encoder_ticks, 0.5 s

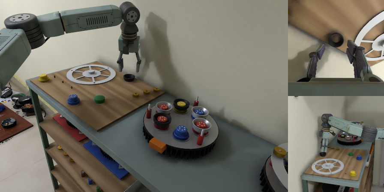R joints -50 101 84 79 91 93 118, 846 129 73, 16 11 -98, -55 84 0, 65. Torso joints 618. Base. Camera 208 -468 433, 68 53 -50, 64 -76 7
1479,3197,3004,2942,3079,3103,3392,65,618,0,0,2048

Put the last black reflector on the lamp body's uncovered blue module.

1475,3179,3007,2956,3097,3098,3381,65,618,0,0,2048
